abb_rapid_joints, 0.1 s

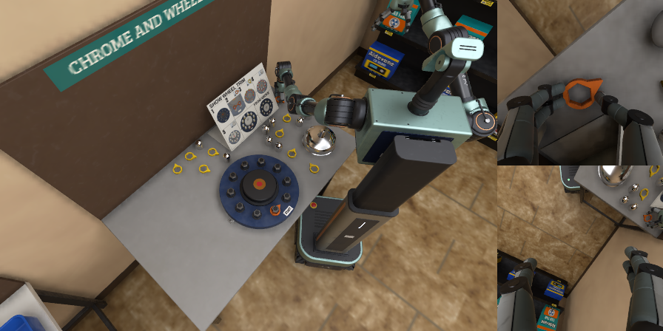R joints 111 -21 4 8 -113 -67, 623 -10 504, 0 0 -100, 0 100 0, 126, tips 0 -75 146, 12 74 147, -12 74 147. L joints 40 22 45 17 -87 2, 587 453 16, 0 0 -100, -96 -29 0, 42, tips 0 30 145, 12 -30 146, -12 -29 146. Torso joints 758. Base. Camera -647 482 1292, 50 6 -87, 13 -99 0
T_ROB_R: MoveAbsJ [110.9,-20.8,4.1,7.9,-113.5,-67.3], vmax, fine, tool0;
T_ROB_R: g_MoveTo 126.1;
T_ROB_R: Set_thumb [0.0,-74.9,145.6];
T_ROB_R: Set_index [11.5,73.6,146.7];
T_ROB_R: Set_middle [-11.5,73.6,146.7];
T_ROB_L: MoveAbsJ [39.9,22.1,44.6,16.6,-86.5,1.6], vmax, fine, tool0;
T_ROB_L: g_MoveTo 42.0;
T_ROB_L: Set_thumb [0.0,29.8,145.4];
T_ROB_L: Set_index [11.5,-29.6,146.3];
T_ROB_L: Set_middle [-11.5,-29.2,146.4];
Set_torso [758.3];
Set_base [0.0,0.0,0.0];

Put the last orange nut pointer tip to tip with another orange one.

T_ROB_R: MoveAbsJ [111.5,-20.8,3.0,8.0,-113.0,-67.4], vmax, fine, tool0;
T_ROB_L: MoveAbsJ [38.8,22.9,50.1,17.5,-91.0,2.7], vmax, fine, tool0;
T_ROB_L: g_MoveTo 26.9;
T_ROB_L: Set_thumb [0.0,18.8,142.6];
T_ROB_L: Set_index [11.5,-20.5,144.3];
T_ROB_L: Set_middle [-11.5,-20.1,144.4];
Set_base [0.0,-0.1,0.0];
